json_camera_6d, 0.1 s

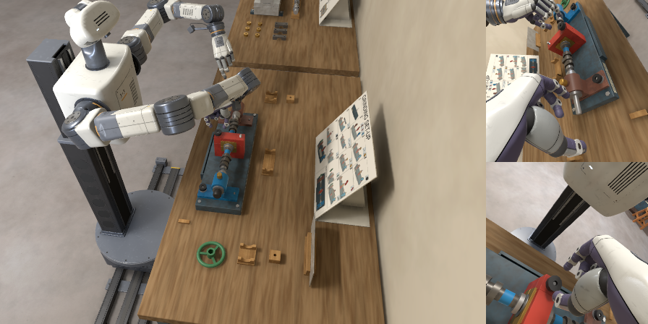R -94 -135 1431, -1 68 73, -99 -11 10, 22, tips 15 21 124, 15 72 125, 6 44 74, -10 40 66, -21 39 60. L -75 -390 1632, 26 63 73, -10 -74 67, 55, tips 15 -5 125, 21 -91 127, 5 -58 112, -10 -41 66, -22 -39 60. Base. Camera 1145, 0 -68 -74
{"right": {"position": [-0.094, -0.135, 1.431], "rotation": [-0.148, 0.726, -0.671, -0.989, -0.113, 0.096], "gripper": 0.022, "thumb": [0.015, 0.021, 0.124], "index": [0.015, 0.072, 0.125], "middle": [0.006, 0.044, 0.074], "ring": [-0.010, 0.040, 0.066], "little": [-0.021, 0.039, 0.060]}, "left": {"position": [-0.075, -0.390, 1.632], "rotation": [-0.961, 0.244, 0.128, -0.099, -0.739, 0.666], "gripper": 0.055, "thumb": [0.015, -0.005, 0.125], "index": [0.021, -0.091, 0.127], "middle": [0.005, -0.058, 0.112], "ring": [-0.010, -0.041, 0.066], "little": [-0.022, -0.039, 0.060]}, "base": [0.000, 0.000, 0.000]}

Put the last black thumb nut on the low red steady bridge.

{"right": {"position": [-0.094, -0.135, 1.431], "rotation": [-0.148, 0.726, -0.671, -0.989, -0.113, 0.096], "gripper": 0.022, "thumb": [0.014, 0.021, 0.124], "index": [0.015, 0.072, 0.125], "middle": [0.006, 0.044, 0.074], "ring": [-0.010, 0.040, 0.065], "little": [-0.021, 0.039, 0.059]}, "left": {"position": [-0.075, -0.390, 1.632], "rotation": [-0.961, 0.244, 0.128, -0.099, -0.739, 0.666], "gripper": 0.070, "thumb": [0.015, 0.012, 0.123], "index": [0.015, -0.106, 0.124], "middle": [0.006, -0.043, 0.079], "ring": [-0.010, -0.041, 0.066], "little": [-0.021, -0.039, 0.060]}, "base": [0.000, 0.000, 0.000]}
